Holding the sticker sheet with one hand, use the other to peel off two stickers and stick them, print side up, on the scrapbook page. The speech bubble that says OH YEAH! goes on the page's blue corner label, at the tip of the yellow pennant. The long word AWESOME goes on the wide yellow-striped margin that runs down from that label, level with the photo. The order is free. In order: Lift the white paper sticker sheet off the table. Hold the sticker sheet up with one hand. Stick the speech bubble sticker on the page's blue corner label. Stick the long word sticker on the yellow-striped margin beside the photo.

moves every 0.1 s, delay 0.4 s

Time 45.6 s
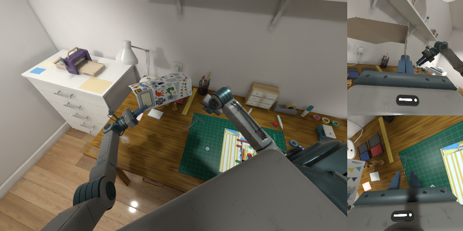C551 R542658388493587548580534451026e597637292 L462645384579467552545474415000e438631273 E474550

R438450507514513517500
R437450508513513517500
R436452509512513518500
R435455510511512518500
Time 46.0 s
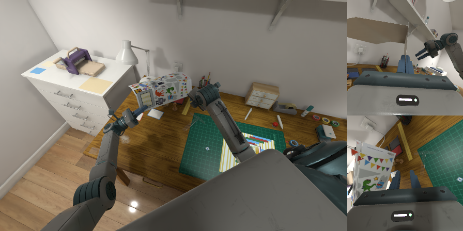C551 R523644391487577562568552449026e574647293 L462645384579467552545474415000e438631273 E474550

R433463513508510519500
R432471515506507518500
R439482515503504515500
R451491513502502512500
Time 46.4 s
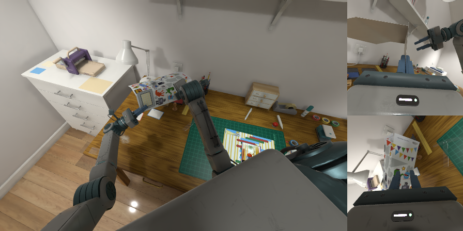C551 R503629394484565574550570449026e546650292 L463645384579467552545474415000e438631273 E474550

R469496508501501508500
R484499504
hold
L501498498
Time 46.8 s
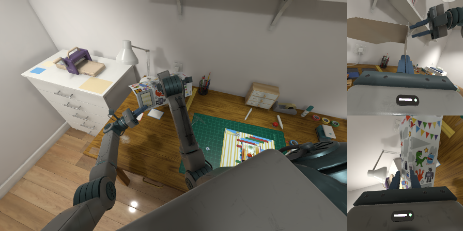C551 R483619399479556580530582451026e521646290 L463645384579467552545474415000e439631273 E474550

hold
hold
hold
hold
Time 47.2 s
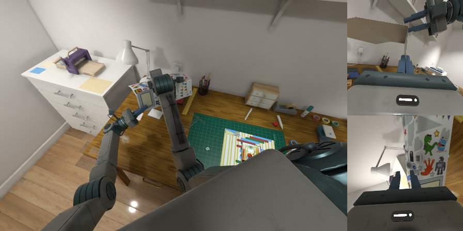C551 R475619401476554581524584451026e515644290 L463645384579467552545474415000e438631273 E474550

R501499499
R502499499
hold
hold
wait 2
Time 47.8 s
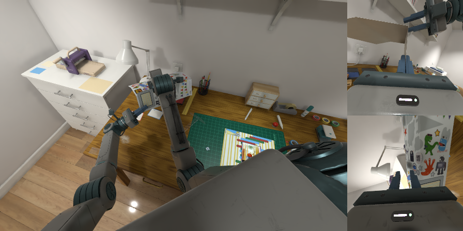C551 R475619401476554581524584451026e515644290 L463645384579467552545474415000e438631273 E474550

R498504505
R495509512
R493515519
R491517523
R491519524
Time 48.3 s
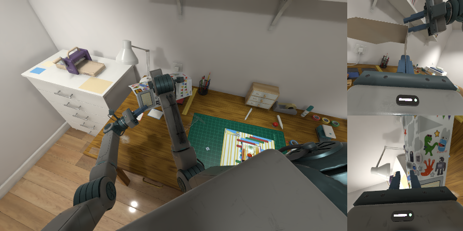C551 R475619401476554581524584451026e516644290 L463645384579467552545474415000e438631273 E474550

R491518524
R493515519
R494510514
hold
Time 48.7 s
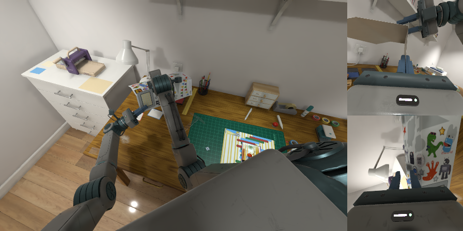C551 R473624407476554581524584451026e517644293 L463645384579467552545474415000e438631273 E474550

R498502503
hold
hold
hold
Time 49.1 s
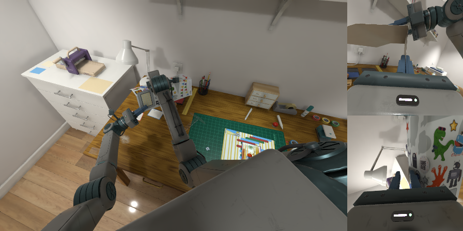C551 R471629414476554581524584451026e518642297 L463645384579467552545474415000e438631272 E474550

R500498499500500500474
hold
hold
hold
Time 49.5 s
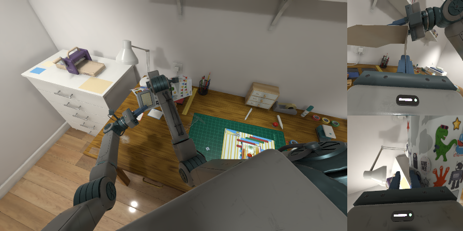C551 R471629414476554581524584451026e518642297 L463645384579467552545474415000e438631273 E474550

hold
hold
hold
hold
hold
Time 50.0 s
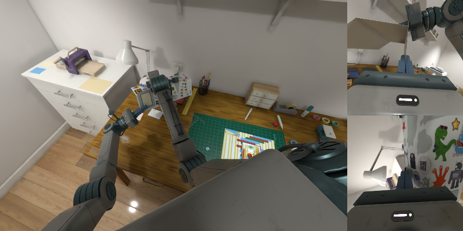C551 R471629414476554581524584451000e518642297 L463645384579467552545474415000e439631273 E474550

hold
hold
hold
R500497499502498497500
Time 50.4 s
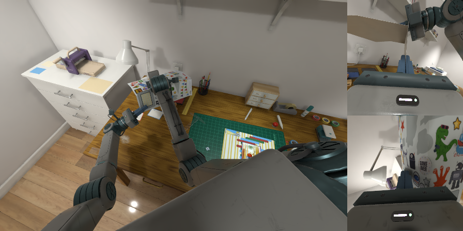C551 R471629414476554581524584451000e518642298 L463645384579467552545474415000e438631273 E474550

R500496499503496494500
R500495500505494491500
R499495500505494490500
R499492500504494492500
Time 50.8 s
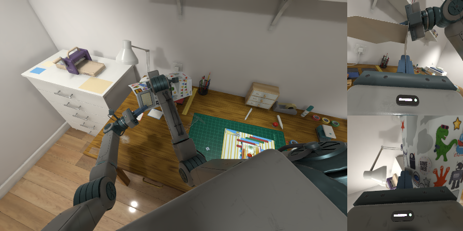C551 R471629414476554581524584451000e518642298 L463645384579467552545474415000e438631273 E474550

R500488499503496493500
R501479497502497496500
R502472496
R502468495
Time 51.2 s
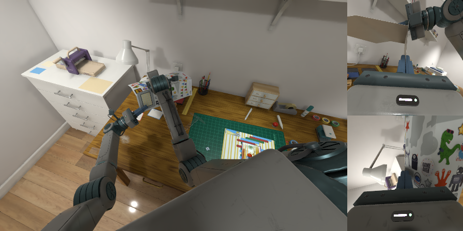C551 R471628415476553582533584456000e518642297 L463645384579467552545474415000e438631273 E474550

R502469495
R502478496
hold
R501494498
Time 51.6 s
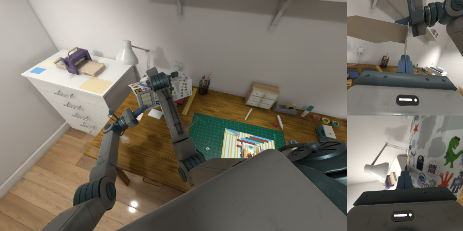C551 R471624414476552582539583459000e517641298 L463645384579467552545474415000e438631273 E474550

hold
hold
hold
R502489495
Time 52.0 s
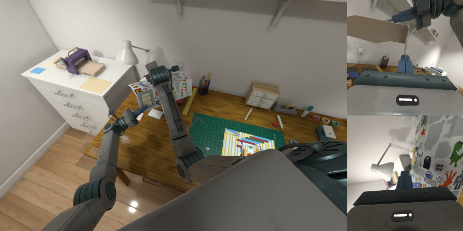C551 R471616414476552582539583460000e515640301 L463645384579467552545474415000e438631273 E474550

R507479491501501500500
R522469485506504503500
R539466479510507505500
R554469474514510507500
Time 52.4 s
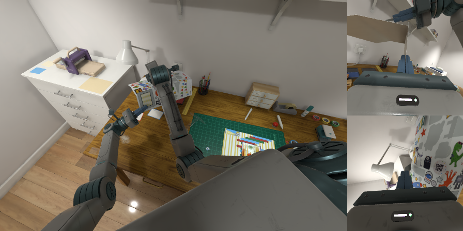C551 R471616413476552582539583460000e515640301 L463645384579467552545474415000e438631273 E474550

R562472469515512507500
R565479466514514507500
R565484463512515507500
R564491462510516507500
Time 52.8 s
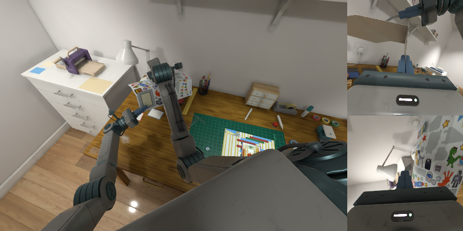C551 R477609410478548585537585462000e517641299 L463646384579467552545474415000e439631272 E474550

R563499460507517506500
R563510461505518506500
R562520461502519505500
R560532464500519505500
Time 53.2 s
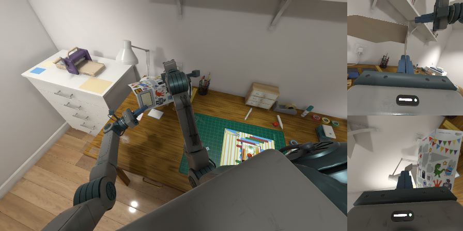C551 R495602401486533593525592471000e528648291 L463645384579467552545474415000e438631273 E474550

R557540466498518505500
R554547469496518505500
R552552471494517504500
R550556473493516503500
